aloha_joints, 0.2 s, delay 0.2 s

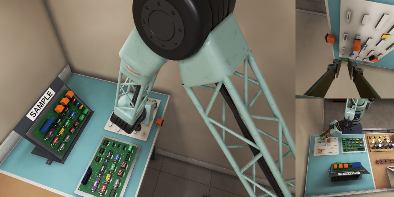R joints 20 38 127 -96 45 -22, 591 -461 78, 0 -75 -66, 100 3 -3, 27. Torso joints 28. Camera 388 162 907, 20 -60 -77, -95 -31 -1
[0.355, 0.656, 2.222, -1.683, 0.788, -0.393, 0.15, 0.028]

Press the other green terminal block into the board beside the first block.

[0.371, 0.598, 2.075, -1.168, 0.616, -0.989, 0.14, 0.028]
